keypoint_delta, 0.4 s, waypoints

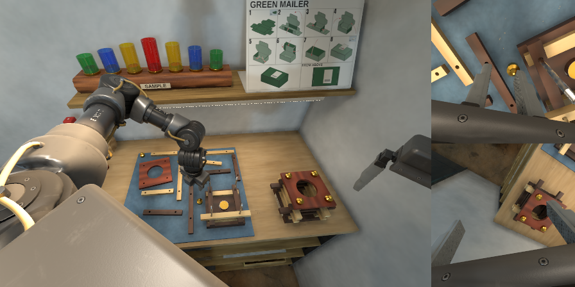R 319 294 137, 0 100 0, -73 0 68, 110. L -78 658 392, 1 100 8, 82 4 -58, 31. Base. Head 32 46. Camera 762, 0 72 70, 100 0 0

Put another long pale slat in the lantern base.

R500500500 L435518554511497532494501488 B500500500
